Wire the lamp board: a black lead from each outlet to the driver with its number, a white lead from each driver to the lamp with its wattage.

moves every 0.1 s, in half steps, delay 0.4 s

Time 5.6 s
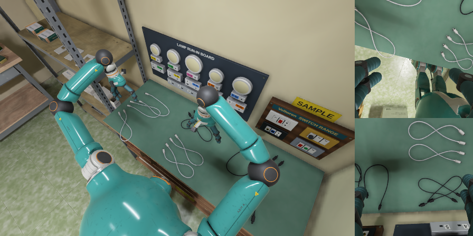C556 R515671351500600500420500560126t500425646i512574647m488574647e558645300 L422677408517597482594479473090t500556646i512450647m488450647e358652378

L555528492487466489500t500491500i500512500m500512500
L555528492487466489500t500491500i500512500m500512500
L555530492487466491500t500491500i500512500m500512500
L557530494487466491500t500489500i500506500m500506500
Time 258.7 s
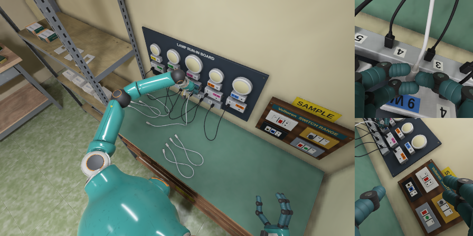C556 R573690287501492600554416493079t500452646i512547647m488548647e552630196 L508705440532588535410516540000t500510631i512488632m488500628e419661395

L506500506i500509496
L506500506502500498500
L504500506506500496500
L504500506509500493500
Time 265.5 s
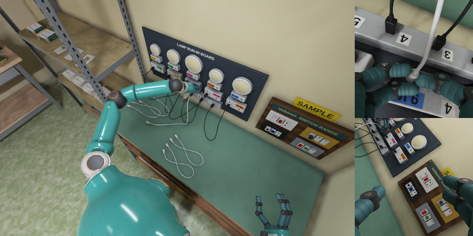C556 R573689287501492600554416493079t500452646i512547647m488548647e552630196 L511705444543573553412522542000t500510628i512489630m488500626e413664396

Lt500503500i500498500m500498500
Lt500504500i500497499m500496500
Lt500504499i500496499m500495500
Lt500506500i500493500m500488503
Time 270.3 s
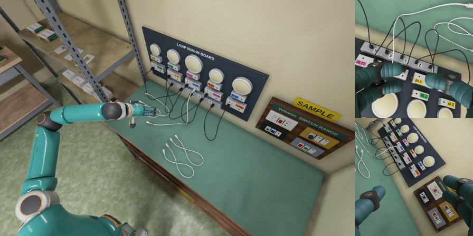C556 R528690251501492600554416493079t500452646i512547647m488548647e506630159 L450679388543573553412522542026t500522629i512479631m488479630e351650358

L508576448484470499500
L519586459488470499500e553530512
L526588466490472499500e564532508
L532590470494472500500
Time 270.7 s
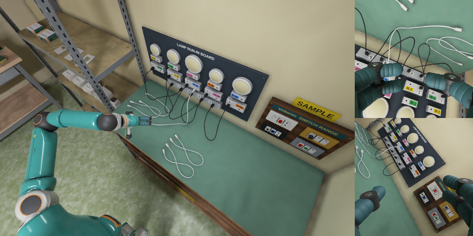C556 R528690250501492600554416493079t500452646i512547647m488548647e506630159 L445688375537577552407526527026t500522629i512479631m488479630e350651358

L534590474498474502500
L536592476500476504500
L538590478502476504500
L535588480504476506500e583550484
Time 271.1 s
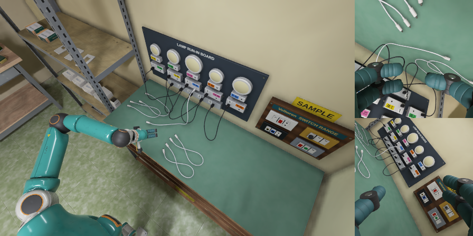C556 R528689250501492600554416493079t500452646i512547647m488548647e506630159 L450707367525581553404527504026t500522629i512479631m488479630e364659360

L531586482504476506500e578548477
L523574488504480506500e560544478
L515556493504486504500e541534481
L506534494
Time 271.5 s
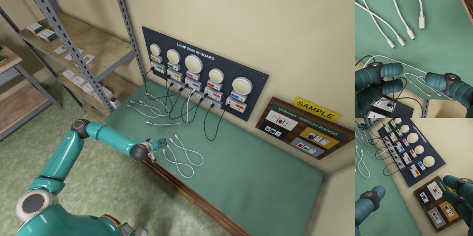C556 R528690250501493600554416493079t500452646i512547647m488548647e506630159 L457727362511581558404524486026t500522629i512479631m488479630e382671358

hold
L500502500
hold
L500502502t500499500i500501500m500501500
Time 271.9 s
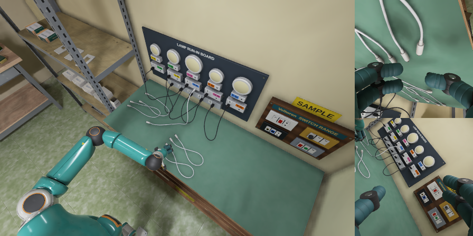C556 R528690250501492600554416493079t500452646i512547647m488548647e506630159 L461740360502580560405521475026t500522629i512479631m488479630e392678354

L499516510
L497530518500498502500t500497500i500503499m500503500
L497538518t500497499i500502499m500502499
L499538514t500497500i500503500m500502500
L499532508t500498499i500502499m500502499
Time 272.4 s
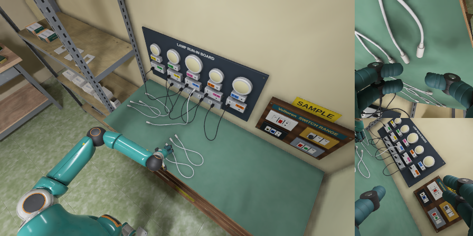C556 R528690250501492600554416493079t500452646i512547647m488548647e506630159 L461741361502580560405521476025t500522629i512479631m488480630e392679354

L500524504t500499501i500501501m500501501
L500518502t500498499i500502499m500502499
L498514500t500501501i500500501m500499501
Lm500500501
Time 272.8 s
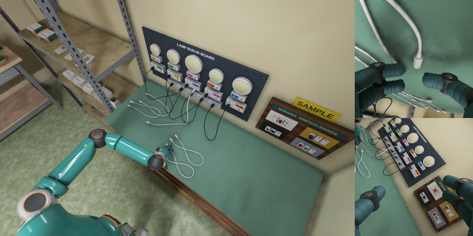C556 R528690250501492600554416493079t500452646i512547647m488548647e506630159 L460749364501580560405520475019t500518629i512482630m488482630e391683353

L500502500t500501501
hold
hold
L500506500
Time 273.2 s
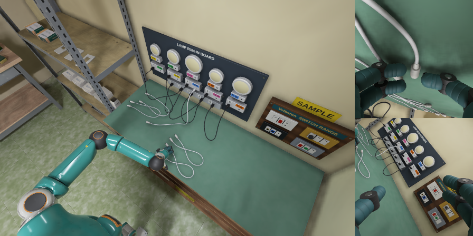C556 R528690250501492600554416493079t500452646i512547647m488548647e506630159 L460752364501580560405520475019t500518629i512483631m488483631e391685353

L500510502t500495500i500505500m500505500
L500508502
Lt500495500i500505500m500506499
L498506500t500496500i500505500m500506500
Li500506500m500505500
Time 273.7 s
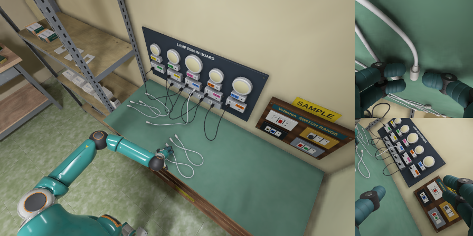C556 R528690250501492600554416493079t500452646i512547647m488548647e506630159 L460753364501580560405520475017t500518630i512483631m488484631e391686352

Lt500503500m500505500
Li500506500m500505500
Li500506499
Lt500501500i500506499
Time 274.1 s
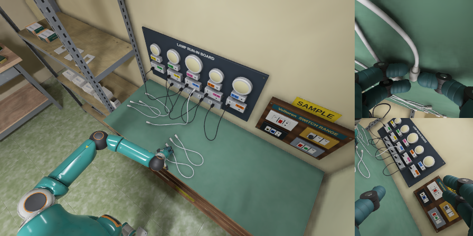C556 R528690250501492600554416493079t500452646i512547647m488548647e506630159 L461753364502580560405521475007t500512630i512485631m488491631e392686352

Li500507499m500501500
hold
hold
Li500506499
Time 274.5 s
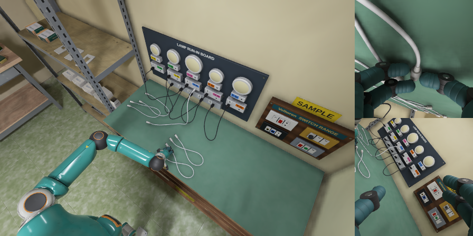C556 R528690250501492600554416493079t500452646i512547647m488548647e506630159 L461753364502580560406521475007t500516630i512487631m488495631e392686352

L494508500i500507499
hold
Lt500496499i500504498m500502499
Lt500490495i500507495m500506496
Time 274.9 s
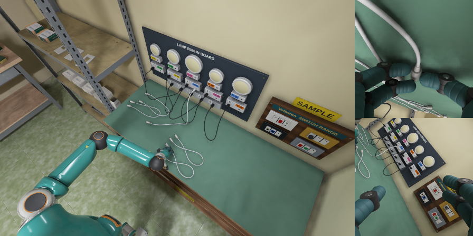C556 R528690250501492600554416493079t500452646i512547647m488548647e506630159 L461753364502580560406521475007t500516630i512488632m488496631e392686352

Lt500486492i500511493m500510494
Li500512494
Lt500489493i500514494m500506497
Lt500489493m500505497
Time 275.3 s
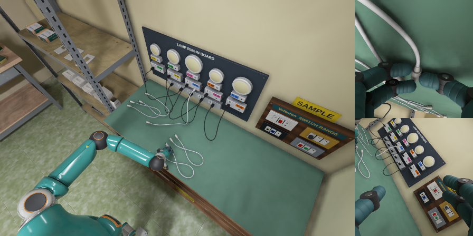C556 R528690250501492600554416493079t500452646i512547647m488548647e506630159 L461753364502580560406521475002t500513629i512489631m488498630e392686352

Li500515493m500505497
Lt500488493m500505497
hold
hold
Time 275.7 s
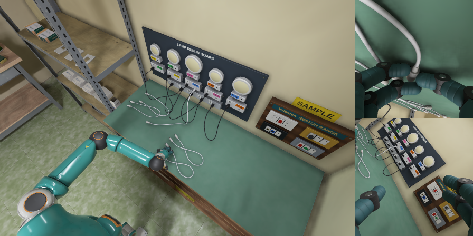C556 R528690250501492600554416493079t500452646i512547647m488548647e506630159 L461753364502580560405521475000t500511629i512488631m488503627e391686352

L500496500
L502486498
L510470499t500489493i500515493m500505497
L514458497t500493496i500512495m500502499e512472501
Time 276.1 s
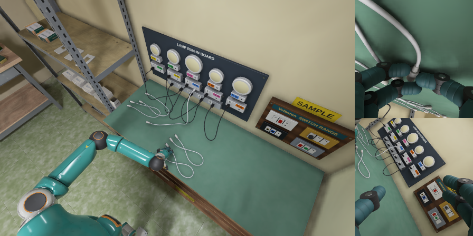C556 R528690250501492600554416493079t500452646i512547647m488548647e506630159 L461753364502580560405521475000t500511629i512488631m488503628e391686352

L522444496t500495497i500510496m500501500
L530430496t500494496
L538418495
L541414493
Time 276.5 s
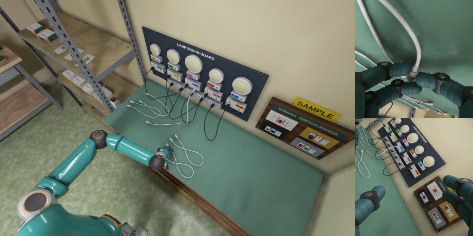C556 R528690250501492600554416493079t500452646i512547647m488548647e506630159 L462747364501580560405520475000t500511630i512489632m488503628e393682353

L543412491
L543412491e535448482
L545410493
L545410493
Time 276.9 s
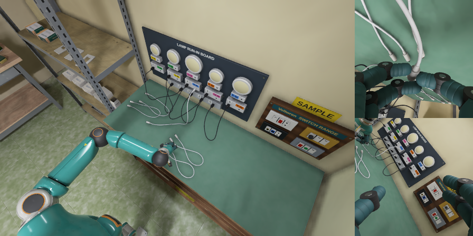C556 R528689250501492600554416493079t500452646i512547647m488548647e506630159 L470730362501580560405520475000t500512630i512489632m488503629e399674351

L545412493500500498500
L545414491
L545412491
L545412491
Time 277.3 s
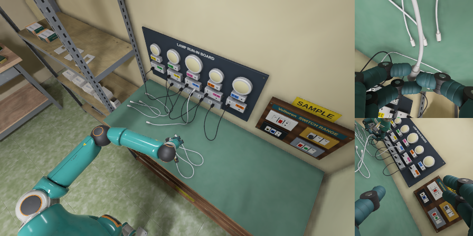C556 R528690250501492600554416493079t500452646i512547647m488548647e506630159 L480710361501580560405520475000t500512630i512489632m488503629e407663346

L545414493
L543418493
L536428494
L528446496t500492495i500510495
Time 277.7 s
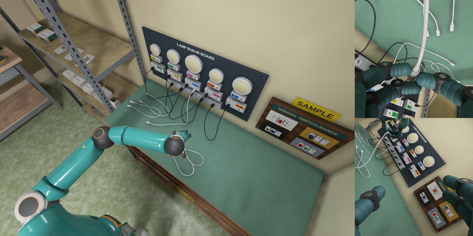C556 R528690250501492600554416493079t500452646i512547647m488548647e506630159 L490691359501580560405520475000t500512630i512489632m488503629e416653337

L514472497t500491494m500503498
Lt500490493i500512494m500504497
L500500502
Lt500490493
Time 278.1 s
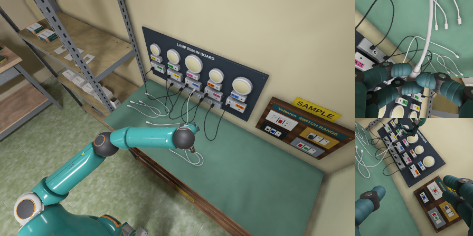C556 R528690250501492600554416493079t500452646i512547647m488548647e506630159 L498675357501580560405520475000t500511630i512490632m488503629e424645326

hold
hold
B501500500
B506501500
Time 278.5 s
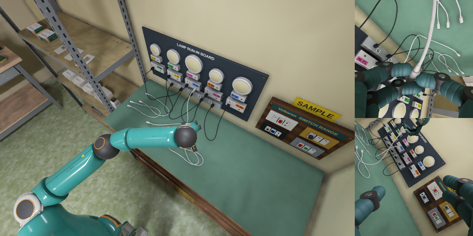C556 R528690250501492600554416493079t500452646i512547647m488548647e506630159 L498674357502580560405521475000t500511630i512490632m488503629e425645325

B517502500
B531503500
B543504501
B552505501
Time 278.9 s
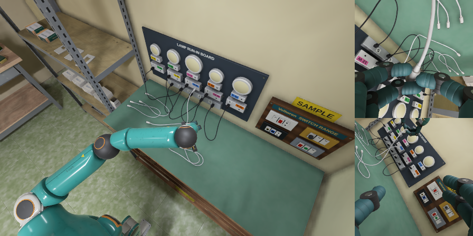C556 R528689251501492600554416493079t500452646i512547647m488548647e506630160 L499674358502580560405521475000t500511630i512490632m488503629e425645326

B558506501
B560506500
B560506500
B557506500
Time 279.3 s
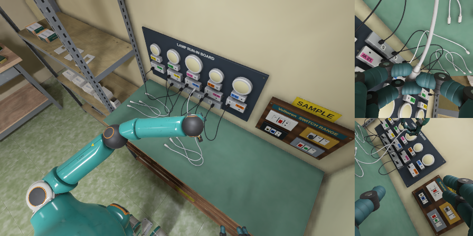C556 R537690266501492600554416493079t500452646i512547647m488548647e516630175 L508674373502580560405521475000t500511630i512490632m488503629e434645340

B551505501
B542504501
B531503500
B518502500
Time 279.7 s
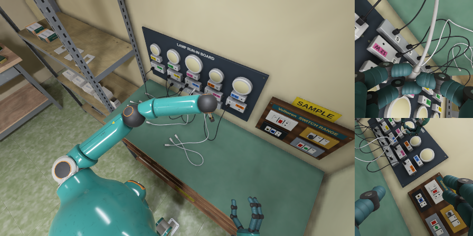C556 R552690289501492600554416493079t500452646i512547647m488548647e530630198 L522674396501580560405521475000t500511630i512490632m488503629e448645363

hold
hold
hold
hold
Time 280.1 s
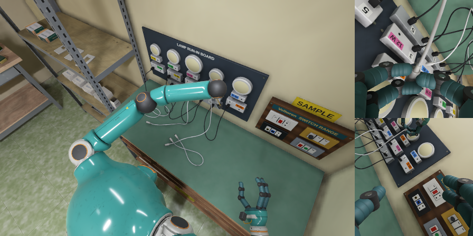C556 R560690302501493600554416493079t500452646i512547647m488548647e537630210 L530675409501580560405520475000t500511630i512490632m488503629e456645376

hold
hold
hold
hold
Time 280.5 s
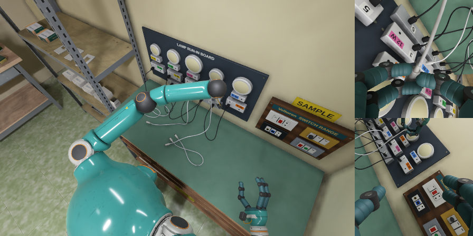C556 R559689301501492600554416493079t500452646i512547647m488548647e537630210 L529674408501580560405521475000t500511630i512490632m488503629e455645375

hold
hold
L513488487500502494500
L526474472501504488500
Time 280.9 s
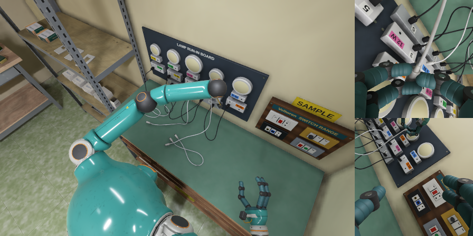C556 R559690301501492600554416493079t500452646i512547647m488548647e537630210 L529674408501580560405521475000t500511630i512490632m488503629e455645375

L539458455501508480500
L550450447502510472500
L554446442502512470500
L556446440500512472500
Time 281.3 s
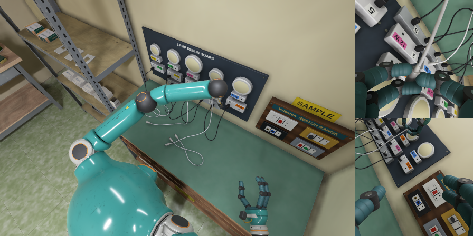C556 R559690302501492600554416493079t500452646i512547647m488548647e537630210 L532672406506580560406525476000t500511630i512490632m488503629e456643374

L558444438500510472500
L558446438500510472500
L558448438500512472500
L558448438500510472500
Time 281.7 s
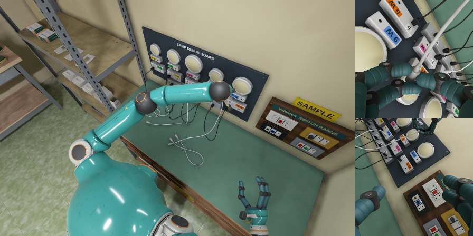C556 R559690302501492600554416493079t500452646i512547647m488548647e537630210 L544660393527576559412544484000t500511630i512490632m488503629e458639369

L558448438500510472500
L558450436498512470500
L558454436498514470500
L558458436496516470500
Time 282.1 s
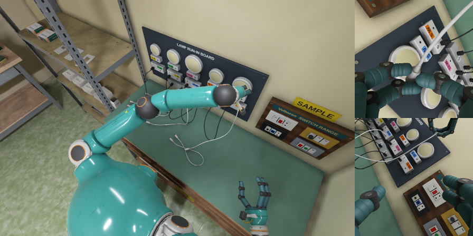C556 R559690302501492600554416493079t500452646i512547647m488548647e537630210 L557648379547568556422562490000t500511630i512490632m488503629e462635358

L556468438494518470500e504496476
L546486449494520472500t500489493i500513493m500505497
L518528477493522485500t500487492i500514492m500506496
L489566509492522503500t500489493i500513493m500505497
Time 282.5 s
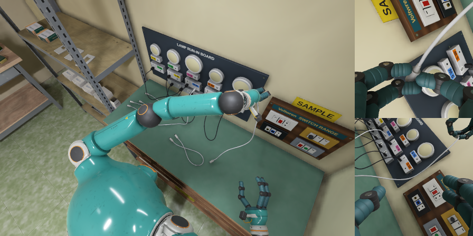C556 R559690302501492600554416493079t500452646i512547647m488548647e537630210 L571638364566557549437578495000t500511630i512490632m488503629e464634348

L468580534495518514500t500488492i500514492m500505496
L455578543499512520500t500487491i500515491m500506495
L451578547502510522500
L453574547502508524500e470526558
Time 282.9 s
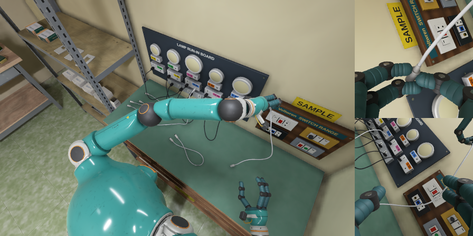C556 R559690302501492600554416493079t500452646i512547647m488548647e537630210 L576642358578552535445584499000t500511630i512490632m488503629e463638358

L452574551502508524500t500488492i500514492m500505496e470522552
L450572553504508524500t500487491i500515491
L450572553504506524500t500491493i500512493m500503497
L450570551504506524500
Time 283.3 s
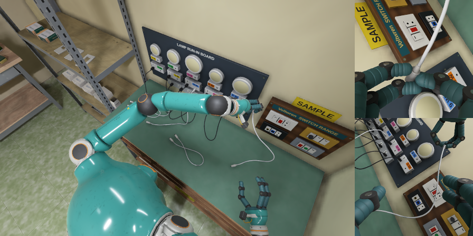C556 R559690302501492600554416493079t500452646i512547647m488548647e537630210 L565660368572563529433574505000t500511630i512490632m488503629e456646375

L450570551504506524500
L450570555506506524500t500490494
L450568555506506524500
L450568555506506524500
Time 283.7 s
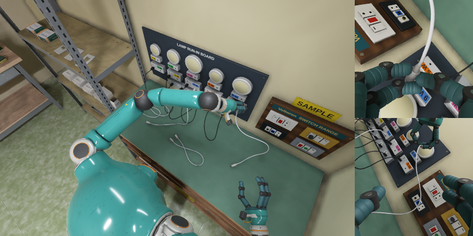C556 R559690302501492600554416493079t500452646i512547647m488548647e537630210 L554676379561574528422561512000t500511630i512490632m488503629e449652385

L452568555506506524500
L452568555508506527500e479514519
L454564555508506527500e483510513
L458560553508506527500
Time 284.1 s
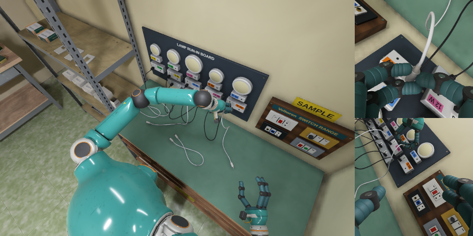C556 R559690302501492600554416493079t500452646i512547647m488548647e537630210 L543691391549582529413545518000t500511630i512490632m488503629e443658392

L469548546508506525500
L482536535507504520500
L493514518505502510500
hold
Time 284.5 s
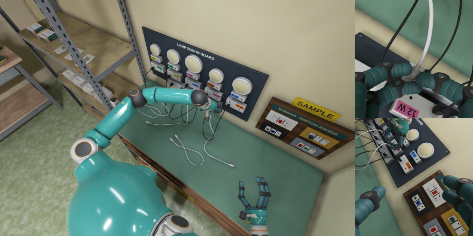C556 R559689302501492600554416493079t500452646i512547647m488548647e537630210 L532705404533589533407526525000t500511630i512490632m488503629e439662396

hold
L500500500500500500500
hold
hold
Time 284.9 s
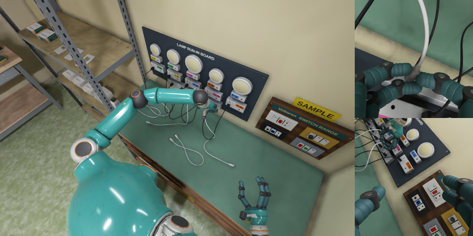C556 R559690302501492600554416493079t500452646i512547647m488548647e537630210 L529710408525590535405516528000t500511630i512490632m488503629e440663395

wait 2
L509488513502502498500
L518478525504504498500
L522476530504504498500
L520484527504504498500
L518488525
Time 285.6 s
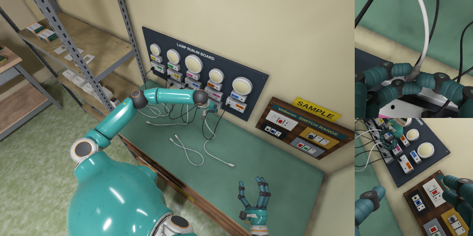C556 R559690302501492600554416493079t500452646i512547647m488548647e537630210 L530710410526590536406516529000t500511630i512490632m488503629e440663395

L515492519502502498500
L511496513
L507498513
L506500506
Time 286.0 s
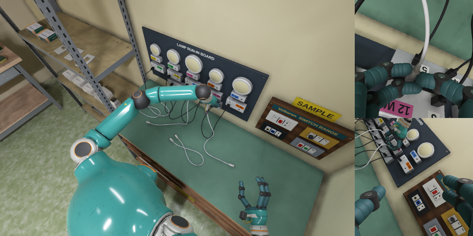C556 R559690302501492600554416493079t500452646i512547647m488548647e537630210 L535706416528589537407516532000t500511630i512490632m488503629e444661392

hold
hold
hold
hold
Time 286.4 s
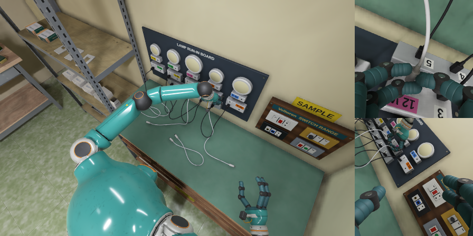C556 R559690302501492600554416493079t500452646i512547647m488548647e537630210 L537705418529588537407516532000t500511630i512490632m488503629e446661390

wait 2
L502500502498500500500
L504500504496500502500
L504500504
L504498504
L506500506
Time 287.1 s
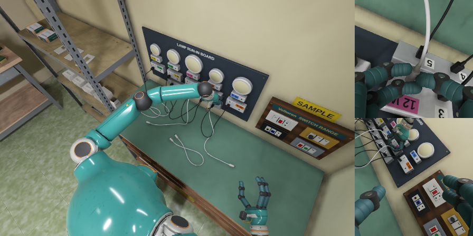C556 R559690302501492600554416493079t500452646i512547647m488548647e537630210 L537705418529588537407517532000t500511630i512490632m488503629e446661390

L506500506
L504498506506500498500
L504494506510500495500
L502494506513498491500t500489493i500513492m500505497
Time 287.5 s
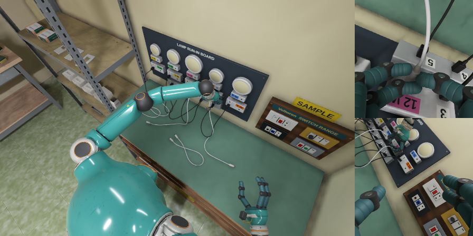C556 R559690302501492600554416493079t500452646i512547647m488548647e537630210 L538705420528589536407516532000t500511630i512490632m488503629e448661388

L503494508513500491500t500488492i500514492m500506496
L503494512513500491500t500487491i500515491m500506495
L503494512513500491500m500506495
hold
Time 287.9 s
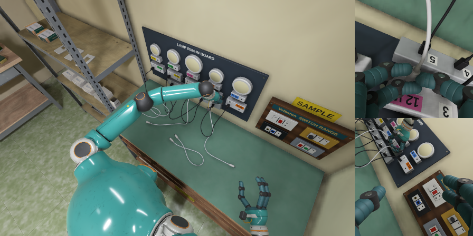C556 R559690301501492600554416493079t500452646i512547647m488548647e537630210 L539705420531586541407518533000t500511630i512490632m488503629e446661390

hold
hold
hold
hold
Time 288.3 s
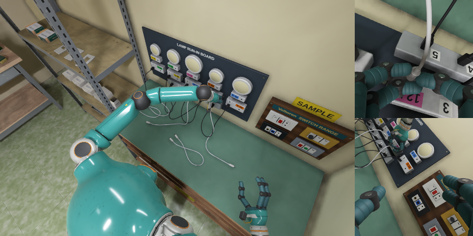C556 R559689301501492600554416493079t500452646i512547647m488548647e537630210 L539704421535581547408520535000t500511630i512490632m488504629e444662392

hold
L503500510
L503502512
L503502514
hold
L503500514502498500500
